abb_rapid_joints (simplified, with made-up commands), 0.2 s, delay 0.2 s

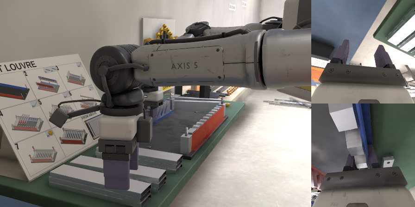R joints 94 74 -115 113 82 -70 -13, 421 -417 32, -1 0 -100, 79 -61 0, 25. L joints 92 36 -99 80 93 -83 22, 615 232 126, 0 0 -100, -36 -93 0, 66. Torso joints 270. Base. Camera 694 758 365, -24 -94 -23, -97 24 2
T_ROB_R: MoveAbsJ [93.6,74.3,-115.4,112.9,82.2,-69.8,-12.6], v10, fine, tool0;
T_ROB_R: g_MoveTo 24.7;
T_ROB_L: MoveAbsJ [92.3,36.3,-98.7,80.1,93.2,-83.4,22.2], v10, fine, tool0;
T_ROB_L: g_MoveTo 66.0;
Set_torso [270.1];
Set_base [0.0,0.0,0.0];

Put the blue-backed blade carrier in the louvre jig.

T_ROB_R: MoveAbsJ [93.5,74.3,-115.4,112.8,82.1,-69.8,-12.6], v10, fine, tool0;
T_ROB_R: g_MoveTo 35.6;
Set_base [0.0,0.1,0.0];
